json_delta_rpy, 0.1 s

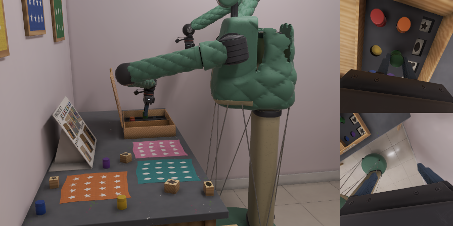R 321 -586 393, 0 0 -100, 0 -100 0, 110. L 594 -276 71, 17 5 -98, 25 -97 0, 32. Base. Camera 223 1929 635, 9 -97 -24, -100 -9 -1

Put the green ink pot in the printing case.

{"left": {"position": {"x": -0.6, "y": -0.2, "z": -1.3}, "grip": 0.22}}
